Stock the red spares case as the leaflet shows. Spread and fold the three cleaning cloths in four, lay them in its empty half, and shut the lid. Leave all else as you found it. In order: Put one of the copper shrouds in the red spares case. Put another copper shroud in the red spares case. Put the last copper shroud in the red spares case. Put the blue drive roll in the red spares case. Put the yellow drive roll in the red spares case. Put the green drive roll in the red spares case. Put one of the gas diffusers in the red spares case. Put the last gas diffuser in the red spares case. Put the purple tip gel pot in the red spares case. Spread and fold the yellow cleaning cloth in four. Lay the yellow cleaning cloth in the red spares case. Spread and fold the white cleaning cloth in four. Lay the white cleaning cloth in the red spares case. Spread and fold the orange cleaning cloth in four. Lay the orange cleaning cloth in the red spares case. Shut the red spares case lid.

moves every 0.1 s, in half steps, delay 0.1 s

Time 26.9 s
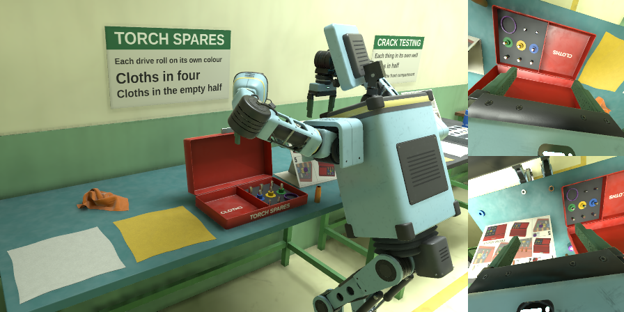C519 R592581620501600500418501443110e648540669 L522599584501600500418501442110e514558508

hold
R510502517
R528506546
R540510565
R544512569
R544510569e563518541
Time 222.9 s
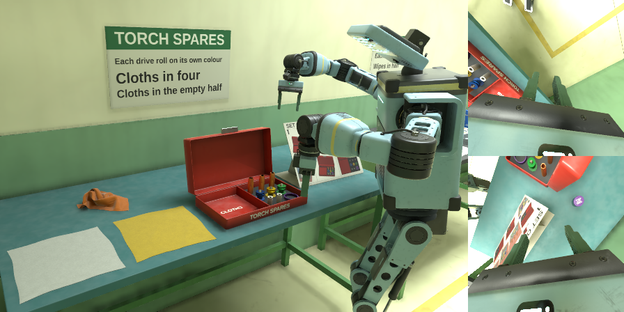C519 R567588676494597477402499522072e640545720 L562620518500600501478500402028e606565454

R489498581492508501500
R489504583494508501500
R487494583494508502500
R487498583492508503500
R488502575494506502500
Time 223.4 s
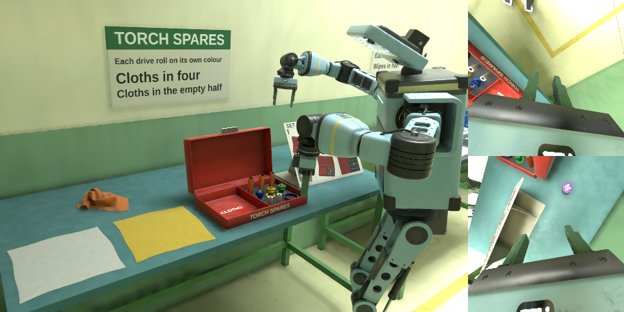C519 R564587698491595470404500529072e645547723 L562620518499600501478500402028e606565454

R492502547496504502500
R497500514
R500498500
hold
hold
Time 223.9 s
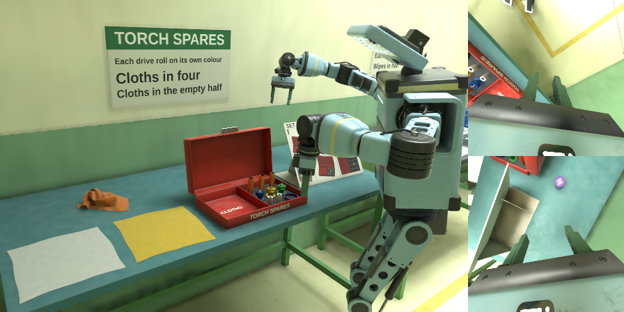C519 R563588709489594467405500532072e645549723 L562620518500600501478500402028e606565454

B503503500
B508509501
B513516502
B518522503
B522527504
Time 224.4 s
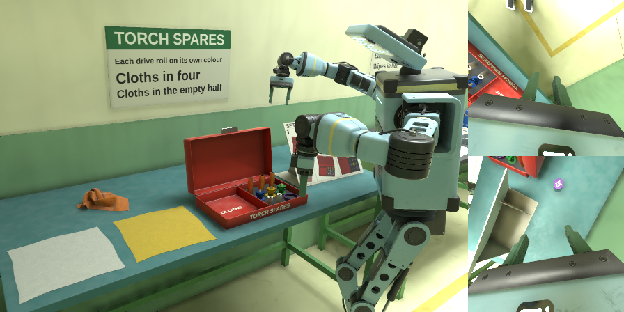C519 R559587707488594467405499532072e641549720 L559620515499600500478500402028e603565451

B525531504
B528533504
B529535504
B529535504
B527533504
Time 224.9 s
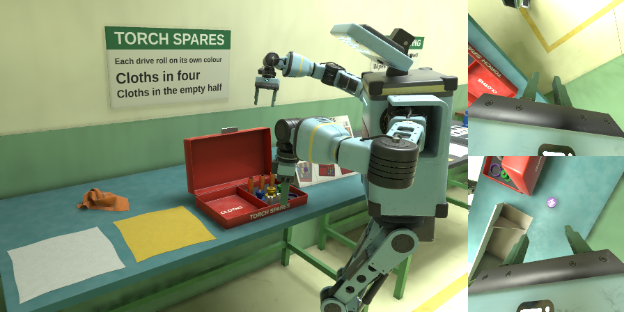C519 R539587692489594467405500531072e621549707 L542620501500600500480500402028e587565438

B525531504
B523527504
B519522503
B514517502
B509511501
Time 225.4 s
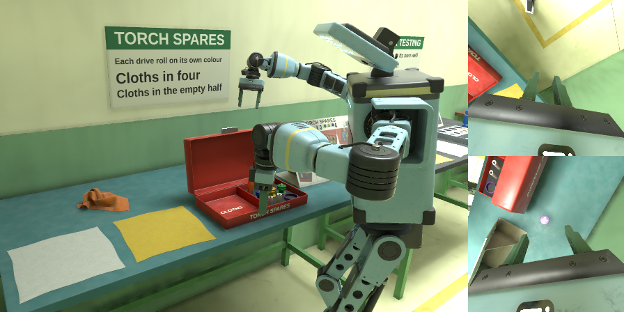C519 R521587678490594467404500529072e602549695 L526621486500600501481501402028e573565425

R504500502500500500500
hold
R504500504
hold
hold
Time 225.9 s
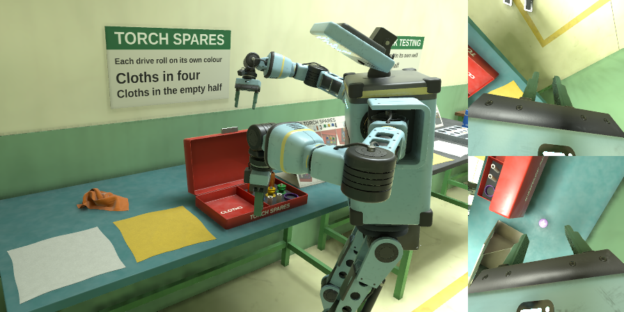C519 R518588676490594467404500529072e599549692 L524620485500600500481500402028e570565423

hold
hold
hold
hold
Re502488498
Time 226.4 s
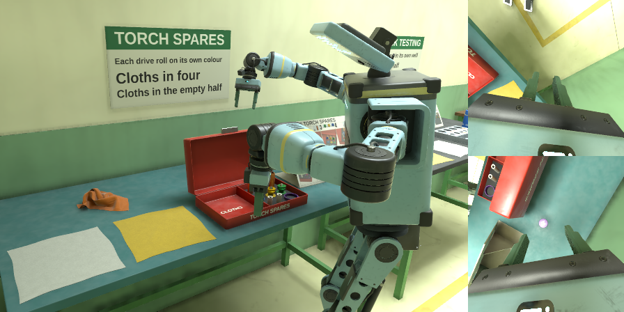C519 R518587676490594467404500529072e599549692 L524620485500600500481500402028e570565423

Re504476496
Re504470496
Re504474496
Re504472494
Re504468492
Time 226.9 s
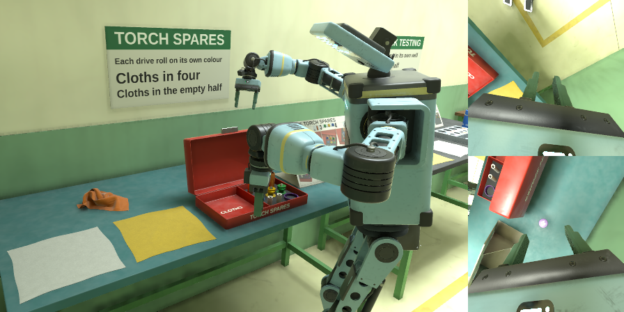C519 R518588675490594467404500529072e600543692 L524621484500600500481500402028e570565423

Re501470490
Re499472490
Re501468488
Re499472488
hold
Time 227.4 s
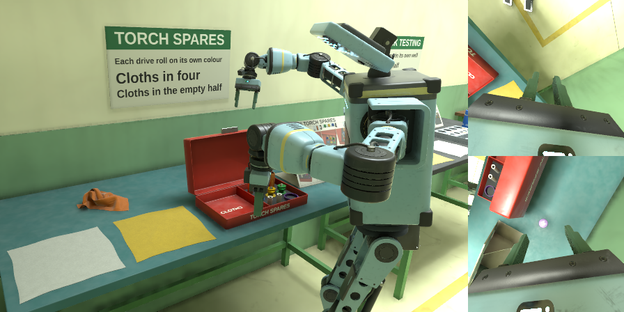C519 R518587676490594467404500529072e600535689 L524620484500600501481500402028e570565423

hold
hold
hold
R498536502e499528510
R496572506e499556520
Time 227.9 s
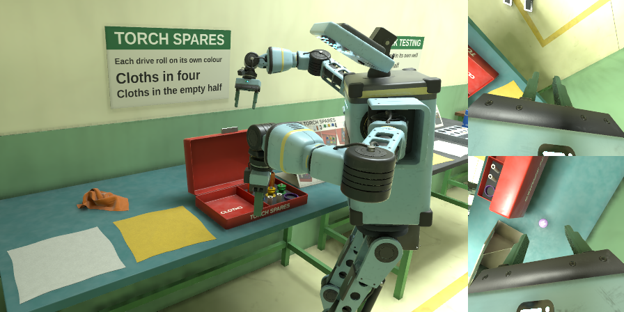C519 R518588676490594467404500529072e600533688 L524620484500600501481500402028e570565423

R496590508
R496588508
R496582506
R498586506502500500500
R498586508
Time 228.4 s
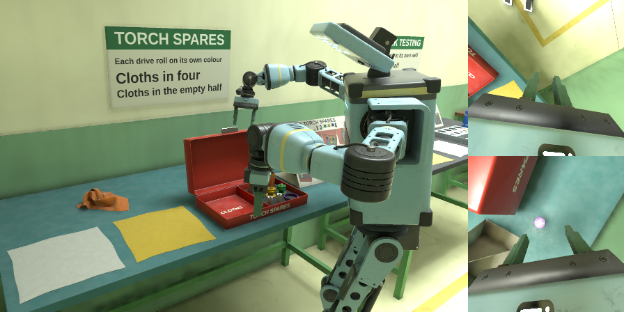C519 R517611677490594467404500529072e599545691 L524620484499600501481500402028e570565423

R498586506
R500586494e488530499
R505586484
R509586478e494542500
R507580480e496544500
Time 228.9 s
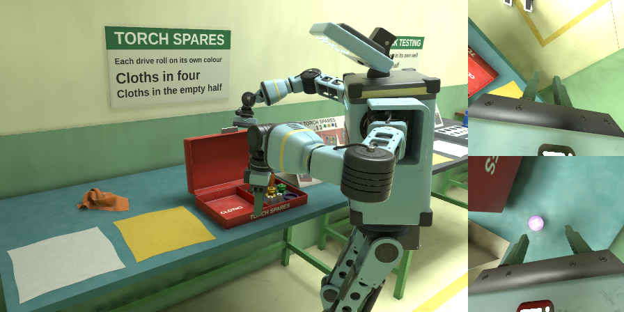C519 R518635676490594468404500529072e595555691 L524621484500600500481500402028e570565423

R503550488
R502520496
hold
hold
hold
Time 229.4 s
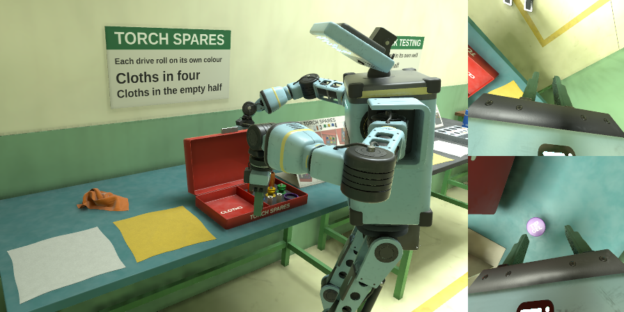C519 R519644674490594468404500529072e595561691 L524620484500600501481500402028e570565423

hold
R509514488
R519528475
R523536471
R519536473
R513548479
